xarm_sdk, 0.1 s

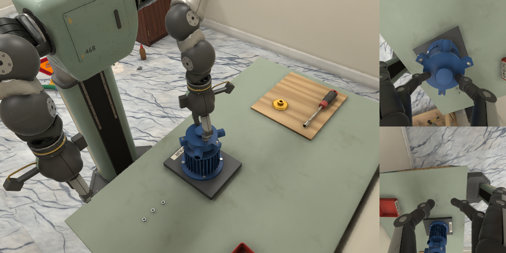R 459 -341 235, 1 -1 -100, -100 0 -1, 32, tips 0 -25 145, 23 99 132, 0 24 146, -23 103 129. L 515 3 179, 1 -1 -100, 87 -49 1, 47, tips 0 33 145, 23 -103 129, 0 -32 146, -23 -103 129. Base. Camera 869 -401 761, -48 49 -73, 75 66 -5
right.set_servo_cartesian([458.9, -340.9, 235.1, -179.4, -0.4, -90.1])
right.set_gripper_position(212)
right.move_thumb(0.0, -25.4, 145.0)
right.move_index(23.0, 99.0, 132.4)
right.move_middle(0.0, 23.8, 146.3)
right.move_ring(-23.0, 102.7, 128.9)
left.set_servo_cartesian([515.1, 3.0, 178.7, 179.2, -0.1, 60.4])
left.set_gripper_position(319)
left.move_thumb(0.0, 33.4, 144.6)
left.move_index(23.0, -102.6, 129.0)
left.move_middle(0.0, -31.6, 146.1)
left.move_ring(-23.0, -102.7, 129.0)
base.move(0.0, 0.0, 0.0)

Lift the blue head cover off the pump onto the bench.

right.set_servo_cartesian([458.4, -341.0, 235.3, -179.4, -0.4, -90.1])
right.set_gripper_position(216)
right.move_thumb(0.0, -25.7, 144.7)
right.move_index(23.0, 102.6, 128.5)
right.move_middle(0.0, 23.5, 146.3)
right.move_ring(-23.0, 102.0, 129.6)
left.set_servo_cartesian([514.7, 2.8, 173.7, 179.1, -0.1, 60.4])
left.set_gripper_position(324)
left.move_thumb(0.0, 33.5, 144.5)
left.move_index(23.0, -102.1, 128.6)
left.move_middle(0.0, -31.9, 146.4)
left.move_ring(-23.0, -102.1, 128.6)
base.move(0.2, 0.0, 0.0)
